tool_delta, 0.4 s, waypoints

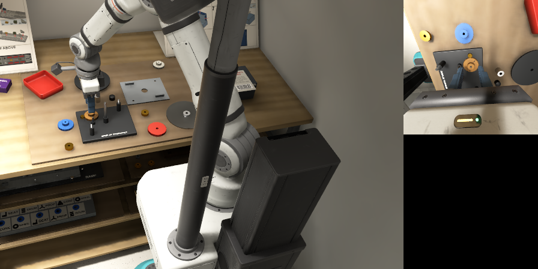R -236 905 998, 0 100 0, -35 0 94, 35. Base. Camera 981, 9 70 71, 99 -13 0

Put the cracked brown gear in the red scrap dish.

R499501530500500500500 B500500500
